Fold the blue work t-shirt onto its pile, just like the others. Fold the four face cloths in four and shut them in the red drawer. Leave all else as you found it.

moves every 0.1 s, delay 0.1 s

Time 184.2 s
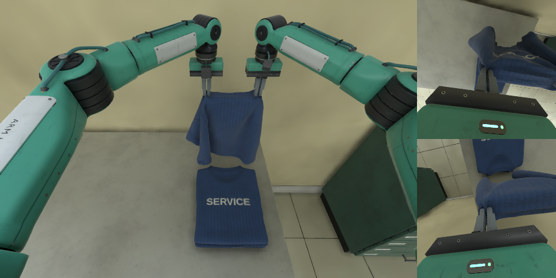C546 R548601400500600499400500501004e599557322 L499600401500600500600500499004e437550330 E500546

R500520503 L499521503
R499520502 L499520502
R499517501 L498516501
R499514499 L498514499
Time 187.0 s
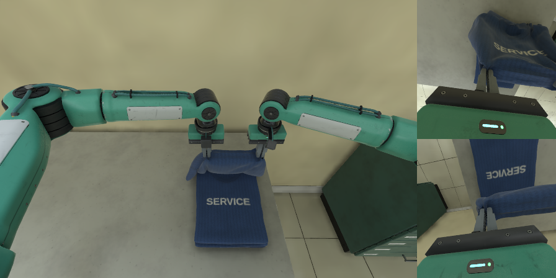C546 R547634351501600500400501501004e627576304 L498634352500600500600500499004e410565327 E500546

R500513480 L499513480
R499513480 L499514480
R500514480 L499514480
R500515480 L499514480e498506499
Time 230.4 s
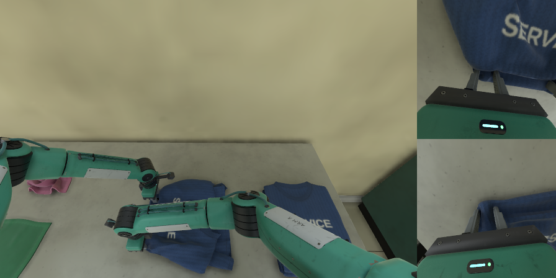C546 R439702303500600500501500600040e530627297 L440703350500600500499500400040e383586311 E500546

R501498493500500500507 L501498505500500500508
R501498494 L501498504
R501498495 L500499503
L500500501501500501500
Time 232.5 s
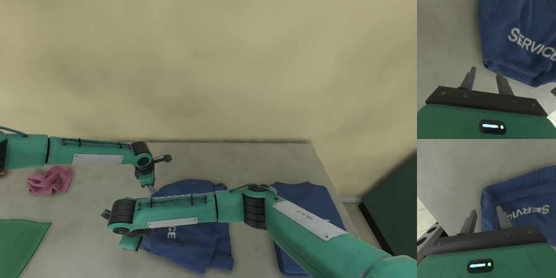C546 R444683299500600500519500598047e538625302 L439684354500600500521500402048e377576310 E500546

R518492497500507500500 L499491502500492500500
R520493497500507500500 L499492502500492500500
R522494497499507500500 L498493503500491500500
R523493497500507500500 L498492504500491500500
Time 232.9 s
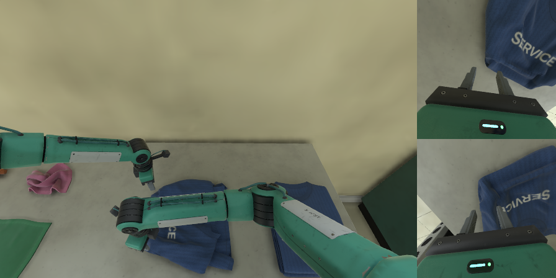C546 R452680298500600500529500596047e546626303 L438681355501600500532500405048e376575309 E500546

R525493497500507500500 L498493504500492501500
R527494496500507500500 L498493504500492501500
R528495496500507500500 L498494504500492500500
R530495496500507500500 L497494504500491500500
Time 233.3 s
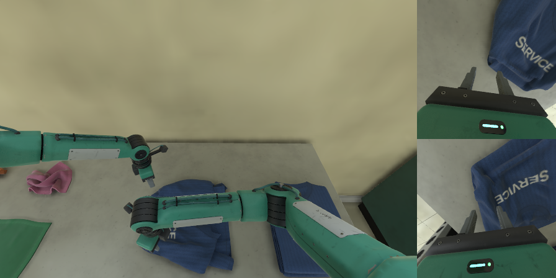C546 R462678297500600500539500592047e556628303 L437678357500600500544500410048e375574309 E500546

R531495496500507500500 L497494504500491500500
R533495496500507500500e531500500 L497494505500492500500
R535496495500507500500 L497495506500492500500
R538496495499507500500 L496496506500492500500
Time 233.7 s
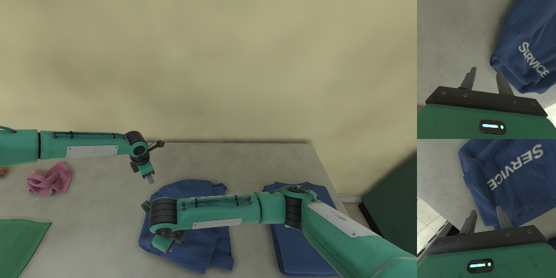C546 R475676296499600500548500588047e569629302 L435676360500600500554500416048e375573308 E500546

R539496495499507500500 L496496506500492500500
R540496495500507499500 L496495506500491500500
R541497495500507499500 L496495506501491500500
R543497495500507500500 L496496507501492501500e503497503
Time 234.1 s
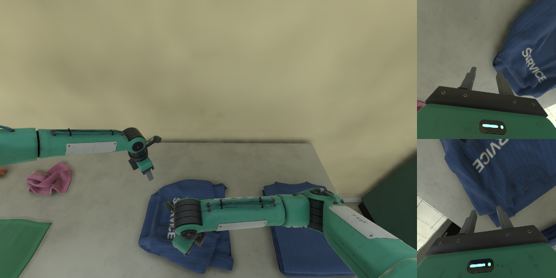C546 R491674294500600500557500582047e585629298 L433675362501600500565499424048e374573308 E500546

R545498495500507500500 L495497507500492501500
R547498494500507500500 L496497508500492500500
R549498494500507500500e548487484 L495497508500491500500
R550498494500507500500 L495497508500491500500
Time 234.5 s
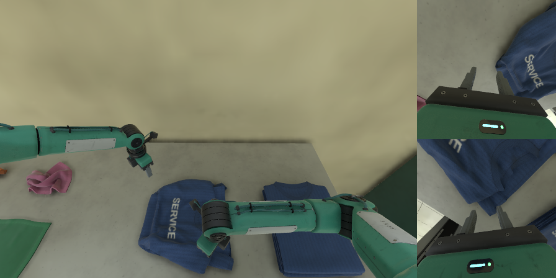C546 R507674292499600500564500577047e599628293 L431674366500600500572500431048e374572308 E500546

R551498494500507499500 L495497508500492500500
R552499493500507499500 L495498509500492500500
R554499493500507500500 L494498509500492500500
R556500493500507500500 L494498509500491500500
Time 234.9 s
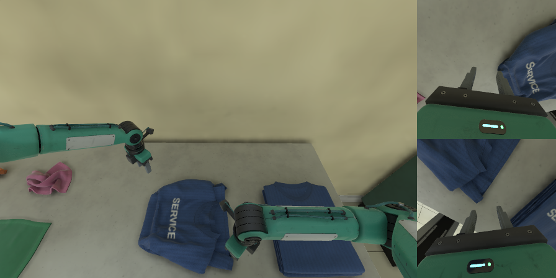C546 R531673289500600500572500569047e626618280 L428673370500600500581500441048e375573309 E500546

R553499494500506500500 L494498508501492500500
R533499496500504500500 L496499505501495500500
R512499498
R500500499
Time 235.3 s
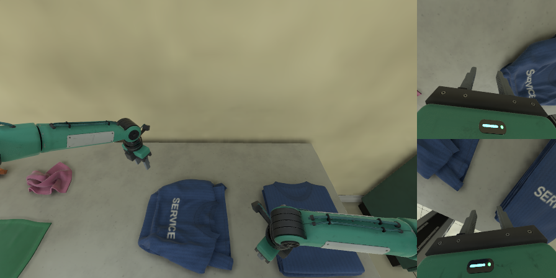C546 R548673287499600500577501563047e639609270 L426673374500600500586500449048e375573310 E500546

hold
hold
hold
R501500498 L501498498
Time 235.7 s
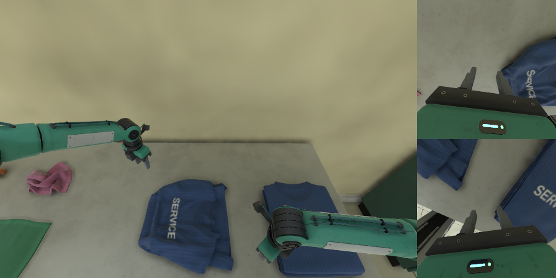C546 R548673287499600500577500563047e639609270 L426673373501600500586500449048e375573309 E500546

L502498498
R501500499 L501499499
hold
hold
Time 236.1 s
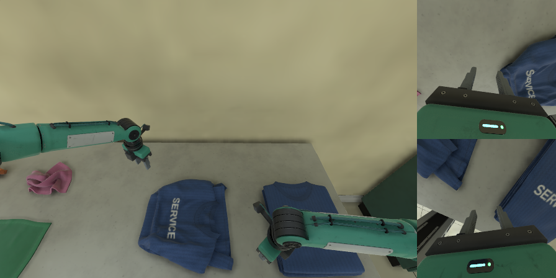C546 R548673287499600500577501563047e639609270 L427673373500600501586500449048e375573309 E500546

hold
R500499499
Re500500505 L500498499e502500502
R500498499e500503506 Le501502502
Re500508505 Le499506501
Re500511504 Le498509499
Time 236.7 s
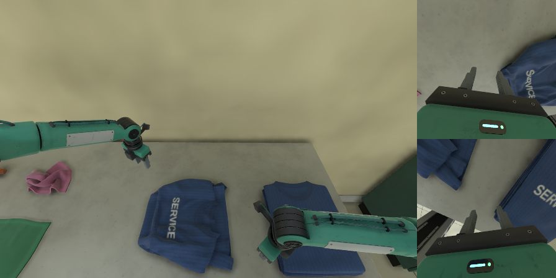C546 R548672287500600500577500563047e639608271 L427671373501600501586500449048e375572310 E500546

Re500513505 Le498510499
R500499499e500513506 Le498511499
Re500514506 Le498511499
Re500513506 Le498511499
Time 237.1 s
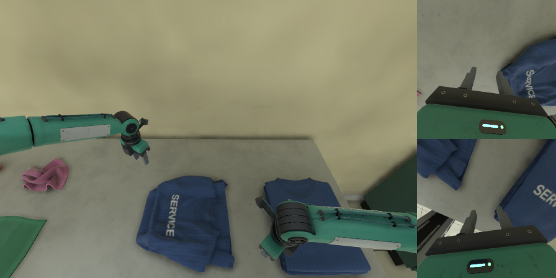C546 R548663287499600500577500564047e640606273 L427663373500600500586500449048e373568308 E500546

R500500499e500513505 Le499511500
Re499511505 L500499499e500510500
Le500508500
R500500499e499505503 Le501505501
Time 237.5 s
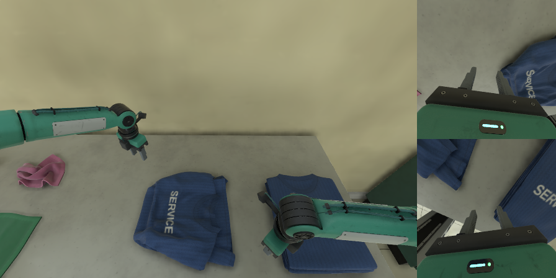C546 R548656287499600500577500564047e640603274 L427656373500600501586500449048e372564307 E500546

hold
hold
hold
L500500499
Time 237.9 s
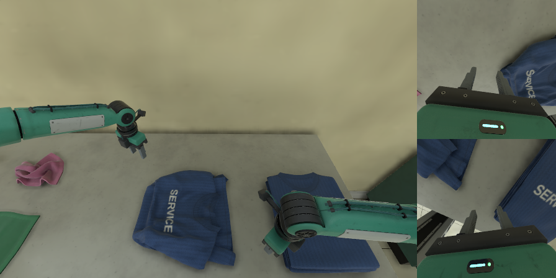C546 R548655287500600500577500564047e640603275 L427654373501600500586500449048e371563307 E500546

hold
hold
B498506500
B494517500
L498499498500500500500 B489530499
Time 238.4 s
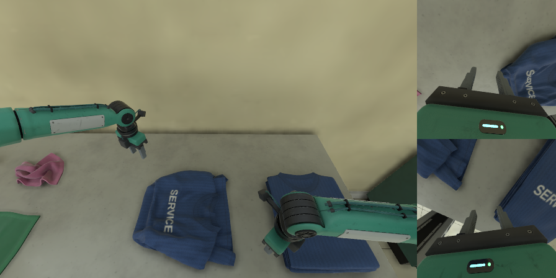C546 R548655287499600500577501564047e638603274 L426654373500600500586500449048e369563306 E500546

R495498498500500499500 L495500497 B485541499
B482550500
B480557500
B479561499
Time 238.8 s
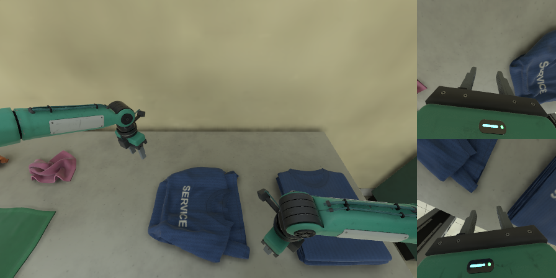C546 R548655287500600500577500564047e636603274 L426654373500600500586500449048e368563306 E500546

B478562499
B478560499
B480556499
B483549499
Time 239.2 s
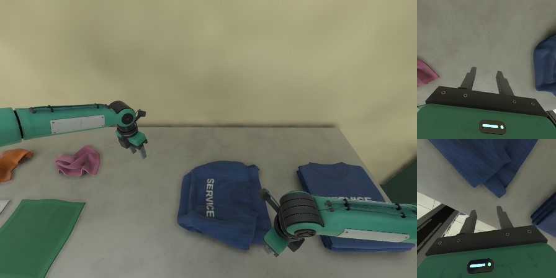C546 R548655287500600500577500564047e638603274 L427654373501600500586500449048e369563307 E500546

B486540500
R502500500 B489529500
B494517500
hold
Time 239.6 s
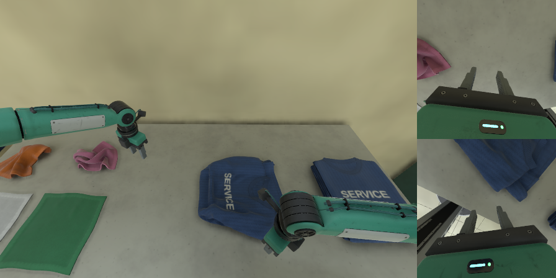C546 R549655288500600500577500564047e642603275 L427655374501600500586499449048e373563308 E500546

hold
hold
hold
hold
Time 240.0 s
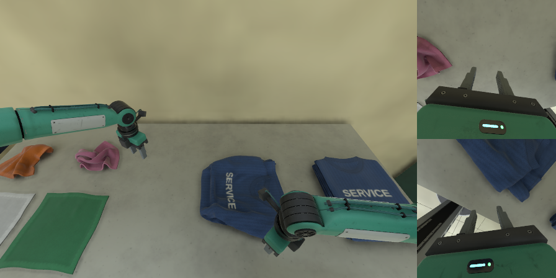C546 R548655287500600499577501564047e639603275 L426654373500600500586500449048e371563307 E500546

hold
hold
hold
hold
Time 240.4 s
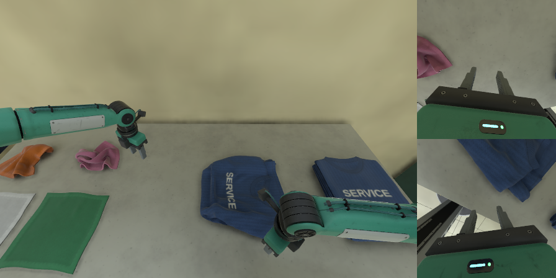C546 R548655287500600500577500564047e640603275 L427654373500600500586500449048e372563307 E500546

hold
hold
B501493500
B504479501
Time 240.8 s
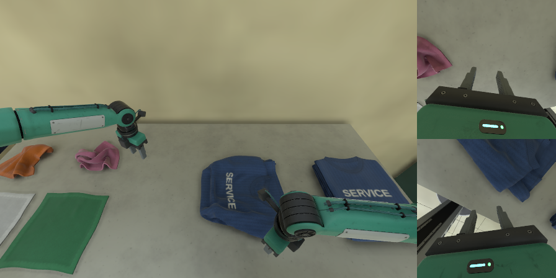C546 R548655287500600500577500564047e640603275 L427654373500600500586500449048e371563307 E500546

B508463501
B510452502
B511445501
B512444502
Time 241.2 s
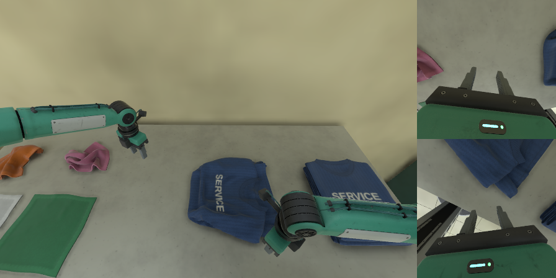C546 R549655287500600500577500563047e638603274 L427654373500600500586500449048e370563307 E500546

B511448501
B509458501
B505472501
B502488501
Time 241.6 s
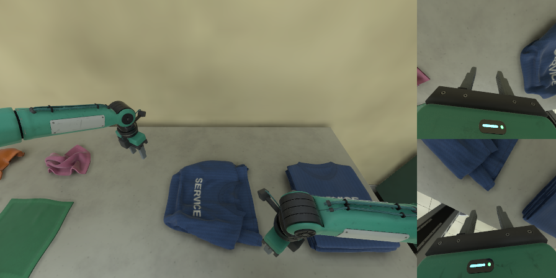C546 R547655287499600500577501564047e638603275 L426654373500600500586500449048e369563307 E500546

hold
hold
hold
hold
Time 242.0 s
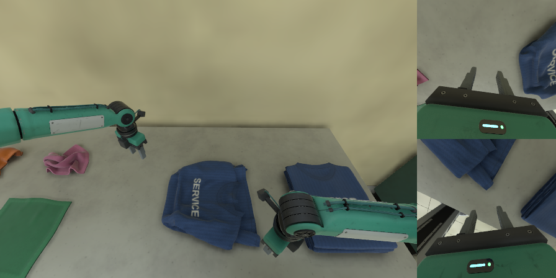C546 R548654287500600500577500564047e641603275 L427655373501600500586500449048e372563308 E500546

hold
hold
hold
hold
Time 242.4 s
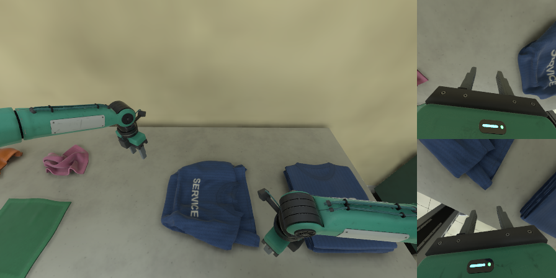C546 R548655287500600500577500564047e640603275 L426654373500600500586500449048e371563307 E500546

hold
hold
R493500500500506500500 L518500501500497500500
R484501501500513500497 L535500503500494500497
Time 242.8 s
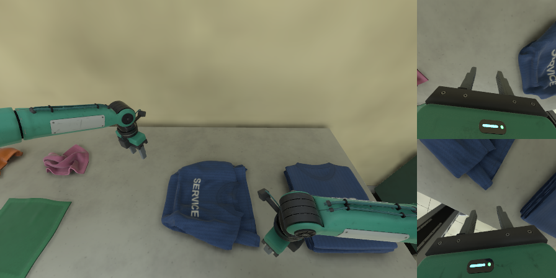C546 R547655287500600500579500561047e639604276 L429654374500600500587500450048e373564309 E500546

R480501502500516500500 L545501505500492500500
R481501503500515500500 L544501506500492500500e532503523
R480500502500515500500 L544500505500492500500e533502522
R480501501500516500500 L544499504500492500500e533503520
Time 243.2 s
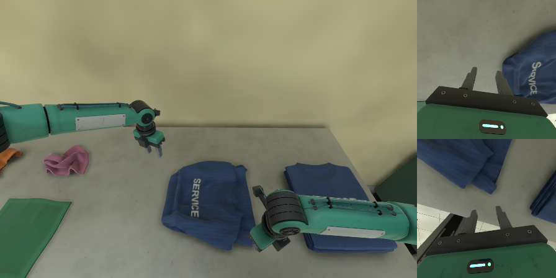C546 R539656289500600500591500542044e630612281 L447656376500600500592500461045e385565317 E500546

R480501500500516500500 L543501504500492500500e534506519
R480501501501515500497 L543500505500492500496
R481501502501515500500 L543501505501492500500
R481500502500515500500 L544500504501492500500
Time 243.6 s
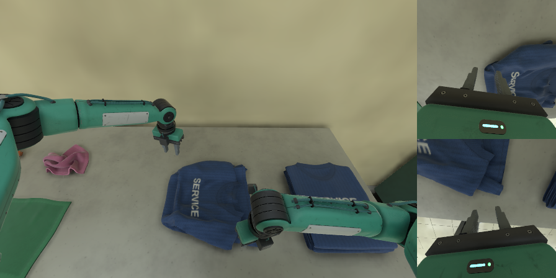C546 R532656289500600500597500523041e624617284 L463655378500600500596500470041e395566322 E500546

R480500502500515500500e480506513 L543501504500492500500e538506513
R480501502500516500497e481499518 L543501504500492500500e539505512
R480501502500516500500e482496520 L543500505500492500500e540506511
R480501501500515501500e483496519 L543501505500492500496e540508509
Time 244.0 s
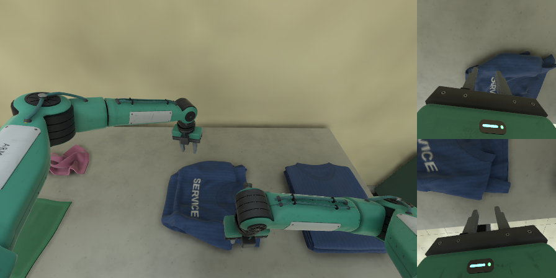C546 R522657291500600500600500498038e613620291 L483657380499600500599500483041e414569328 E500546

R480500501500515501500e482495519 L543500505500492499500e541508506
R480500501500515500497e481495517 L543500504501492500500e542508505
R480500502500515500500e480499513 L543500504501493500500e544508503
R482501502500514500500e482500511 L540501504500493500500e543509501
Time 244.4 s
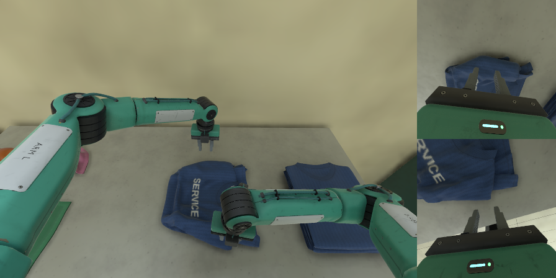C546 R515657292500600500598500479035e607619297 L499657382499600500600501494037e426571330 E500546

R489501500500509500500e489500507 L525500502
R495499500 L509499500
hold
hold
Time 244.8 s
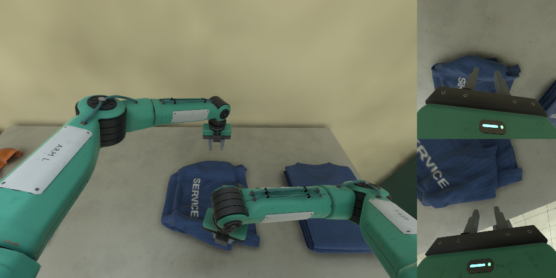C546 R511657293500600500595500468035e601619300 L508657383500600499600500498037e438573331 E500546

hold
hold
L499499499
L498499500
hold
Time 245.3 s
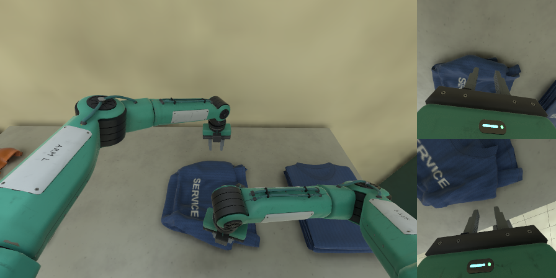C546 R511657293500600500595500468035e602619300 L508657383500600499600500498037e438573331 E500546

L498499499
hold
hold
R500502499 L500502499
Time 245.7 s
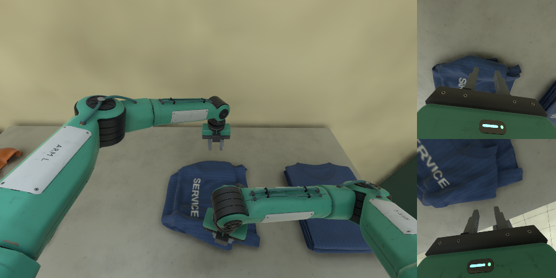C546 R511657293500600500595500468035e602619300 L508657383500600499600500498037e437573331 E500546

R500509499e501508500 L500508499e502511500
R499517499e501517500 L499517499e501519500
R499522499e500523500 L499523499e501525500
R499523499e501522500 L499523499e502525500
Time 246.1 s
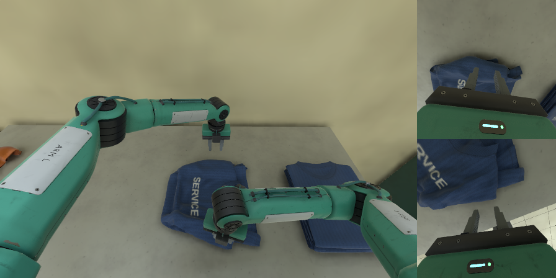C546 R511658293500600500595500468035e602619300 L508658384500600500600500498037e438573331 E500546

R500520499e501521500 L500519498e501523500
R500513499e500515501 L500512498e501516500
hold
hold
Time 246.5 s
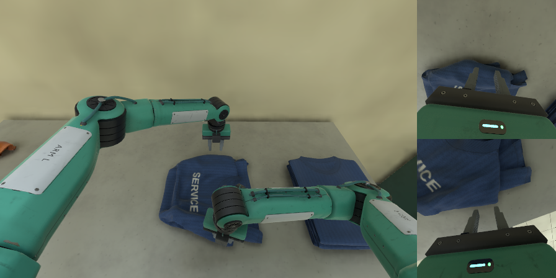C546 R511657293500600500595500468035e602619300 L508658383500600499600500498037e437573330 E500546

hold
hold
hold
R499507499 L506507499
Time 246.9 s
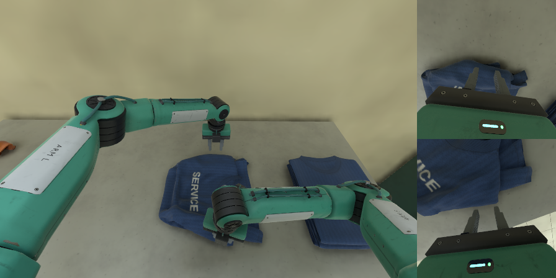C546 R511657293500600500595500468035e602619300 L508657383500600500600500498037e437573331 E500546

R499514499 L513514499
R500518499 L517518499
R500518499 L516516499
R499518499 L516517498
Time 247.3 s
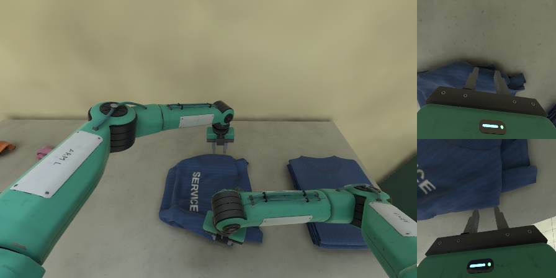C546 R511664293500600500595500468035e602621297 L514664383500600499600500498037e445578329 E500546

R499517498 L515515499
R499510499 L509510499501499500497
R499503499 L503503499501499500509
hold
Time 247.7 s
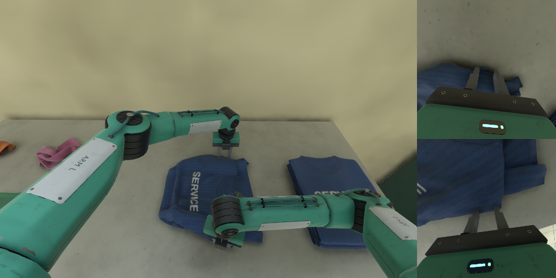C546 R511669293500600500595500468035e603623296 L518669384499600500600501499034e450582328 E500546

hold
hold
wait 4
R499499500
hold
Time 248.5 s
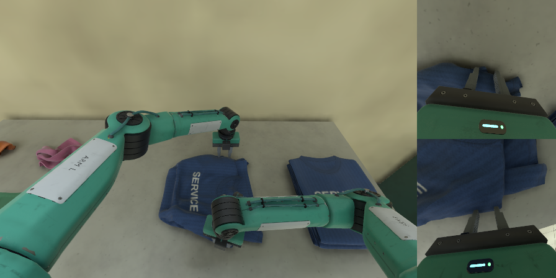C546 R511669293500600500595500468035e603623296 L518669383499600500600501499036e451582328 E500546

hold
hold
L495496498
L491493497
L489493498
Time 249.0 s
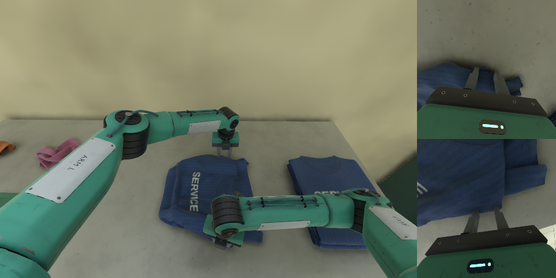C546 R511669293500600500595500468035e603623296 L516668383499600500600501499036e448581328 E500546

L489495498
L488498498
L487501498e491498501
L487505498
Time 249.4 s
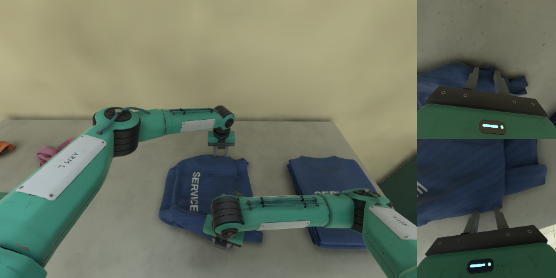C546 R511669293500600500595500468035e603623296 L512667383500600500600500499036e444580329 E500546

L486506499
L491504498
hold
hold
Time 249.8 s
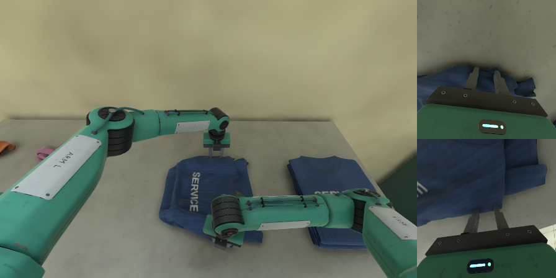C546 R511669293500600500595500468035e603623296 L508669383500600500600500499036e440580329 E500546

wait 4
R499500499 L499500499
R499502499 L499502499
R499504499 L499504499
R500504499 L500504499
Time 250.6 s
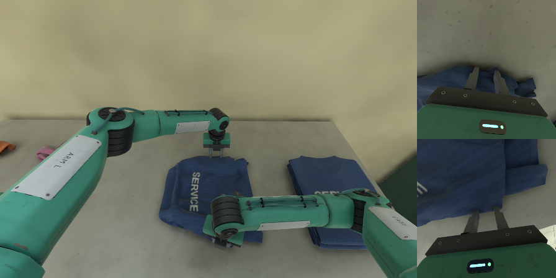C546 R511669293500600500595500468035e603623296 L508670383500600500600500499036e441581329 E500546

R500502499 L500502499
R500502499
R499502499 L499500499
R499502499 L499501499
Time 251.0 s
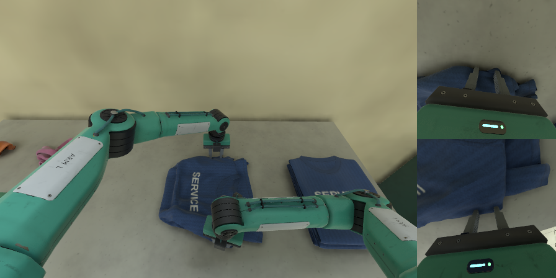C546 R511671293500600500595500468035e603624295 L508671383500600500600500499036e441581329 E500546

hold
R500501499
hold
R500501499 L499501499
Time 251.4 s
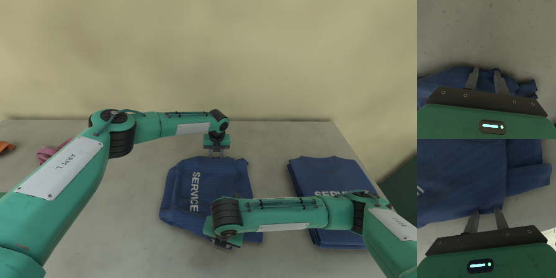C546 R511671293500600500595500468035e603624295 L508671383500600500600500499036e441581329 E500546

hold
hold
R499501499500500500495 L499501498500500500494
hold
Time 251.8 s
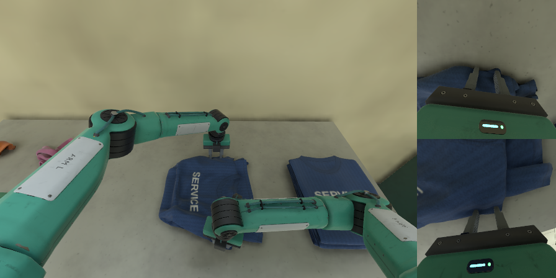C546 R511672293500600500595500468034e603624295 L508671383500600500600500499036e441581329 E500546

R500501499500500500497
L499501499
hold
R499501499
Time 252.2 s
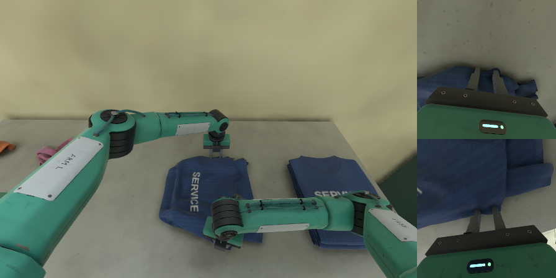C546 R511672293500600500595500468027e603624295 L508671383500600500600500499030e441582329 E500546

R499501499500500500496 L499501499500501500494
hold
R500501500 L499502498500500500500
hold
